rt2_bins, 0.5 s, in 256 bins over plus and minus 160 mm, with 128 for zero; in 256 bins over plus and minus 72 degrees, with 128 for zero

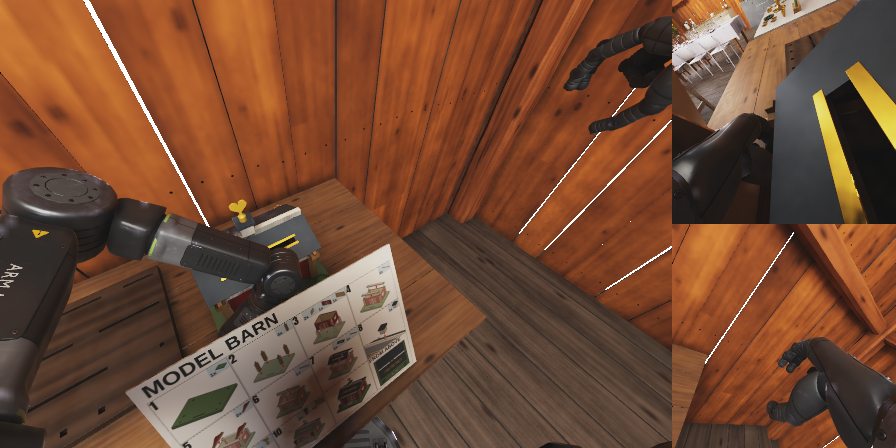R 407 -371 1291, 50 9 -86, 85 15 50, 51, tips 15 14 124, 24 80 125, 6 80 125, -10 40 66, -22 39 60. L 303 190 839, 16 18 -97, 75 -66 0, 16, tips 15 -35 126, 22 -67 125, 3 -64 123, -10 -40 66, -22 -39 60. Base. Head -4 46. Camera 77 -8 1432, 68 -4 -73, -7 -100 0

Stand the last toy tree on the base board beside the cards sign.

0 128 128 128 128 128 128 118 128 128 128 128 128 128 128 128 128 128 128 128 128 128 128 128 128 127 128 128 128 199 128 143 132 129 119 130 127 122 130 128 128 128 128 128 128 128 128 128 128 128
